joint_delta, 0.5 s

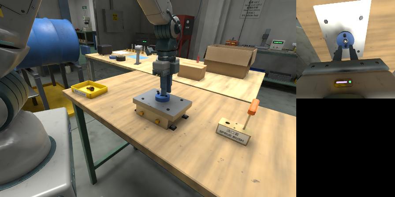R joints 6 24 20 110 -17 47 -88, 529 65 116, 5 -7 -100, 93 37 2, 22. Torso joints 511. Base. Camera 215 -352 342, 43 78 -46, 88 -47 4

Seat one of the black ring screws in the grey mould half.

R498517498499497493503500 B500500500
